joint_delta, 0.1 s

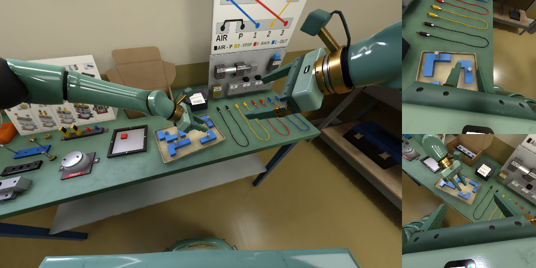R joints 76 58 -40 137 -129 94 -21, 436 -152 304, 54 51 -67, 82 -48 29, 110. L joints 110 23 -127 94 -40 16 -56, 532 -17 101, 17 -73 -66, -98 -22 0, 36. Torso joints 316. Base. Camera 152 -1 498, 64 -1 -76, -2 -100 0

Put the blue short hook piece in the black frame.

R500500499500500500500500 L436507560443472596393500 B500500500
